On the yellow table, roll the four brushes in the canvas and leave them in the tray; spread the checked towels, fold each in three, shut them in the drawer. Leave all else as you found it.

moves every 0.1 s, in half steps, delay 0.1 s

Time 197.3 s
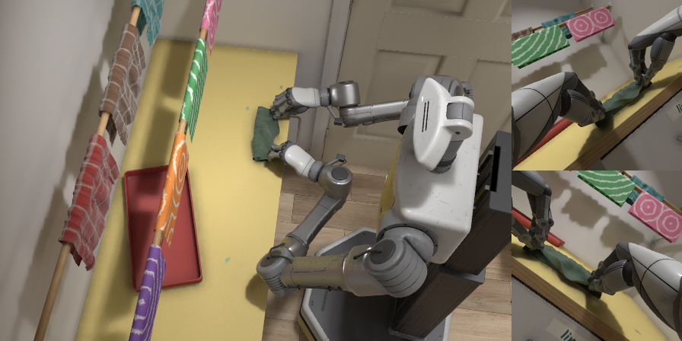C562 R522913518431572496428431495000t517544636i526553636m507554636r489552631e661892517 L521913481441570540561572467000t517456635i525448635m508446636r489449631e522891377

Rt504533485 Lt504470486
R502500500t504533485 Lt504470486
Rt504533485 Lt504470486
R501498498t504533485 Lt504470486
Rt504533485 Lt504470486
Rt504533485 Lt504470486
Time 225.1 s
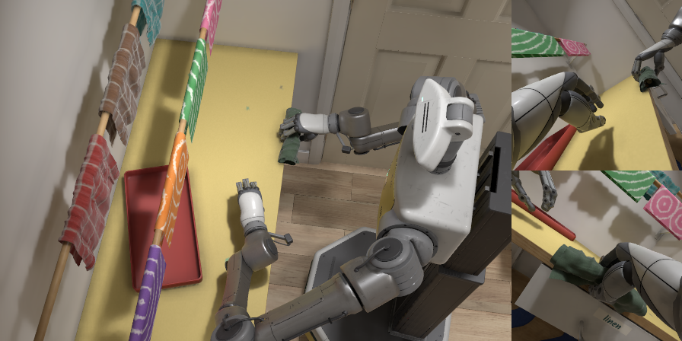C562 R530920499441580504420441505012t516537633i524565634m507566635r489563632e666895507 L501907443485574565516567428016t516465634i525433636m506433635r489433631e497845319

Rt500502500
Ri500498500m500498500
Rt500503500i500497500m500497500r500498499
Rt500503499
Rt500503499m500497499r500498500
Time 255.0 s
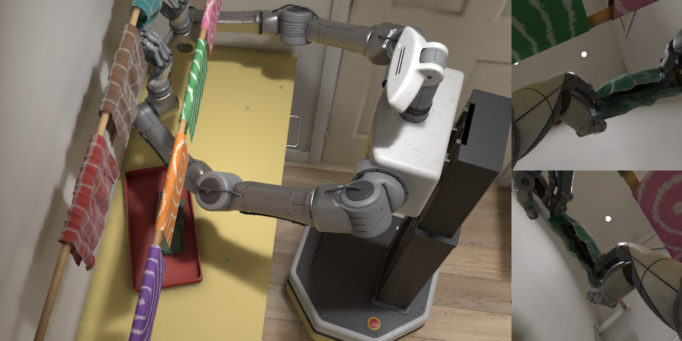C562 R436801546437426525564433461033t515526634i525576635m507576635r489576631e536848552 L431800501441426532429566524034t514474634i525425636m506424635r489424631e484849416

hold
hold
hold
hold
hold
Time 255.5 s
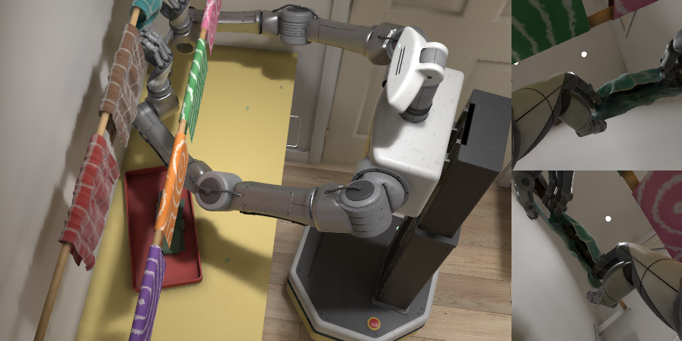C562 R436801546437426525564433461033t515526634i525576635m507576635r489576631e536848552 L431800501441426532429566524034t514474634i525425636m506424635r489424631e484849416

hold
Rt500501500i500498500m500499500r500498500 L502496500t501497500i500503500m500502500r500502500
Rt501504500i500495500m500496500r500495500 Lt501494500i500506500m500505500r500505500
R503498495i500495500r500495500 L504498499
Rt501504500i500495500m500496500r500495500 L504498499t501495500i500506500m500505500r500505500
Rt501503500i500495500m500496500r500495500 L504498499t501496500i500506500m500505500r500505500
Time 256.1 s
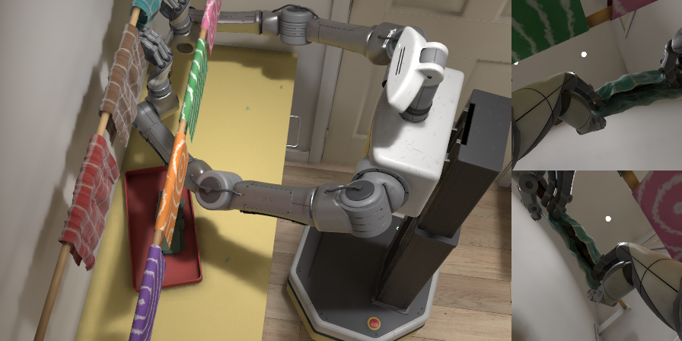C562 R436801545437426525564433461026t515529634i525571636m507572635r489572631e536848552 L431800502441426532429566524023t515469634i525430636m506429635r489428631e484848416

R503496495t500503500i500495500m500496500r500495500 L502496500t501496500i500506500m500505500r500505500
Rt500503500i500494500m500496500r500495500 L502498500t501496500i500506500m500505500r500505500
Rt501503500i500494500m500496500r500495500 Lt501496500i500506500m500505500r500505500
Rt501503500i500494499m500496500r500495500 Lt501496500i500506500m500505500r500505500
Rt501504500i500494499m500496500r500495500 Lt501496500i500506500m500505500r500505500
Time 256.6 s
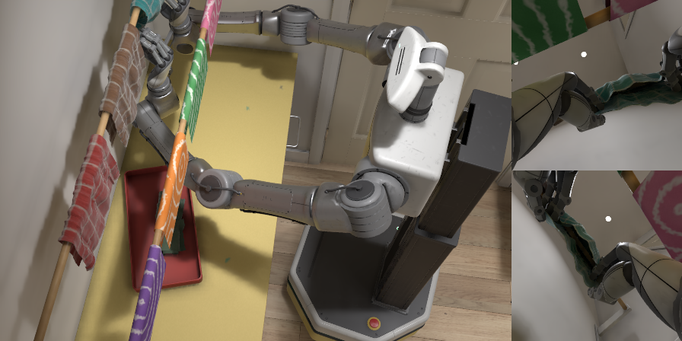C562 R436801545437426525564433461014t516534634i525563636m507566635r489564631e536848552 L431800502441426532429566524009t516463634i525439636m506436635r489436631e484848417

Ri500495500m500496500r500495500 Lt501496500i500507500m500505500r500505500
Rt501504500m500496500r500495500 Lt501496500i500507499m500505500r500505500
Rt501504500i500496500m500496500r500495500 Lt501496500m500505500r500505500
Ri500495499m500495500r500494500 Lt501495500m500506500r500505500
Rt501504500i500495499m500495500r500494500 Lt501494500m500506500r500505500
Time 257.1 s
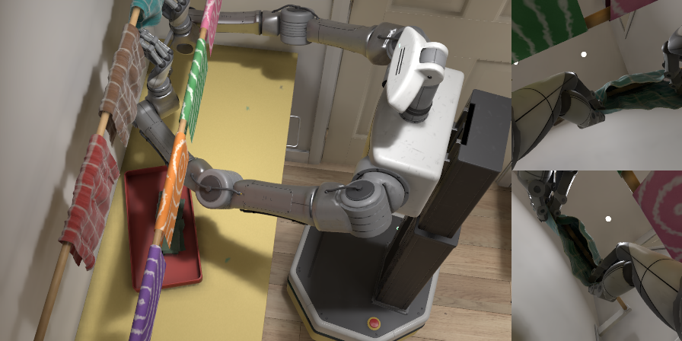C562 R436801545437426525564433461002t517539634i525556635m507560635r489556632e536848552 L431800502441426532429566524000t517459635i526446636m506444636r489444631e484848417

Rt501504500i500496499m500495500 Lt501493500r500504500
Rt501505500m500495500 Lt501490497i498507498m500503498
Rt501506500m500495500 Lt503478492i496512495m499507496
Rm500495499 Lt504468486i495517492m499511494
Rt502514496i498494498m499495498 Lt505465484i495517492m499511494
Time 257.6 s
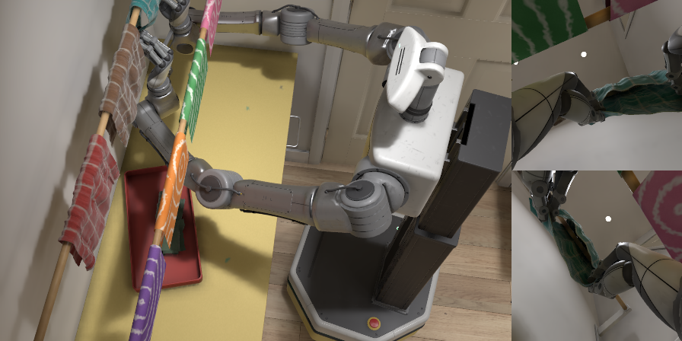C562 R436801545437426525564433461000t517540636i526554635m507555637r489551632e536848552 L431800502441426532429566524000t517459636i525447635m506447636r489448631e484848417

Rt503525490i496487495m499492495 Lt505465484i496517492
Rt504533485i494482492m499489494 Lt505465484
Rt504532485 Lt504466485
Rt504531486 Lt504467485
Rt504531486 Lt504467485
